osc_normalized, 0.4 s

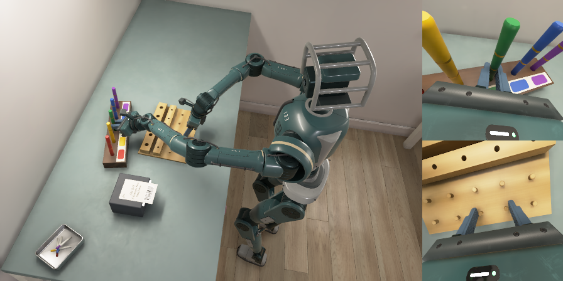R 520 97 26, 32 10 -94, 30 -95 1, 67. L 789 288 74, 87 14 -48, 15 -99 0, 14. Base. Camera 41 945 1219, 23 -56 -80, -88 -47 7

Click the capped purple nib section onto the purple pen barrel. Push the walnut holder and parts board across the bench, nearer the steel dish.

[0.064, 0.034, -0.003, 0.000, 0.000, 0.000, -0.10, 0.056, 0.022, 0.000, 0.000, 0.000, 0.000, 0.84, 0.000, 0.000, 0.000]
